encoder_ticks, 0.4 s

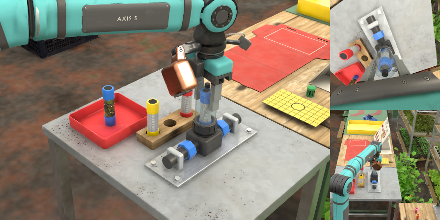R joints 12 -1 97 0 84 168, 634 -119 147, 0 0 -100, 1 -100 0, 49. Camera 24 -880 762, 45 70 -55, 84 -54 1
2182,2035,3154,2050,3003,3959,49

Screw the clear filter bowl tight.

2181,2035,3154,2050,3004,3881,62
